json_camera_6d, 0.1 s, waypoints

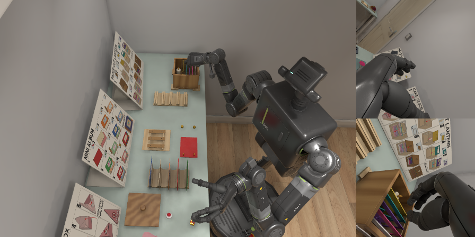R 80 -318 1771, -13 1 99, -99 -2 -13, 6, tips 14 36 125, 24 58 125, 6 58 125, -10 41 65, -22 39 60. L 55 251 940, -100 -4 1, 3 -76 65, 96, tips 15 12 123, 21 -106 124, 4 -106 125, -13 -107 122, -28 -104 102. Base. Camera 1393, 1 -61 -79
{"right": {"position": [0.080, -0.318, 1.771], "rotation": [-0.019, 1.000, -0.009, -0.992, -0.020, -0.126], "gripper": 0.006, "thumb": [0.014, 0.036, 0.125], "index": [0.024, 0.058, 0.125], "middle": [0.006, 0.058, 0.125], "ring": [-0.010, 0.041, 0.065], "little": [-0.022, 0.039, 0.060]}, "left": {"position": [0.055, 0.251, 0.940], "rotation": [0.018, -0.647, -0.762, 0.033, -0.761, 0.648], "gripper": 0.096, "thumb": [0.015, 0.012, 0.123], "index": [0.021, -0.106, 0.124], "middle": [0.004, -0.106, 0.125], "ring": [-0.013, -0.107, 0.122], "little": [-0.028, -0.104, 0.102]}, "base": [0.000, 0.000, 0.000]}

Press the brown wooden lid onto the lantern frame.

{"right": {"position": [0.023, -0.245, 1.719], "rotation": [0.109, 0.994, -0.003, -0.972, 0.106, -0.212], "gripper": 0.006, "thumb": [0.015, 0.036, 0.125], "index": [0.024, 0.058, 0.125], "middle": [0.006, 0.058, 0.125], "ring": [-0.010, 0.041, 0.065], "little": [-0.021, 0.039, 0.060]}, "left": {"position": [0.055, 0.251, 0.940], "rotation": [0.018, -0.647, -0.763, 0.034, -0.762, 0.647], "gripper": 0.096, "thumb": [0.015, 0.012, 0.123], "index": [0.021, -0.106, 0.124], "middle": [0.004, -0.106, 0.125], "ring": [-0.013, -0.107, 0.122], "little": [-0.028, -0.104, 0.102]}, "base": [0.000, 0.000, 0.000]}
